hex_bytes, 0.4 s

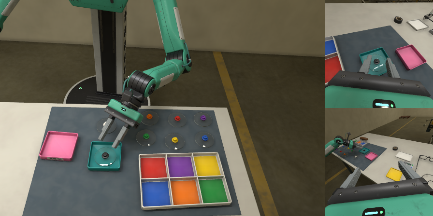R -565 528 761, 61 34 -71, -73 -10 -68, 110. L -88 723 522, -42 56 -72, -86 -1 51, 42. Camera 790, 8 73 68, 99 -11 0

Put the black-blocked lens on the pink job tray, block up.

80080080180080080000078B7E2911800800800B96
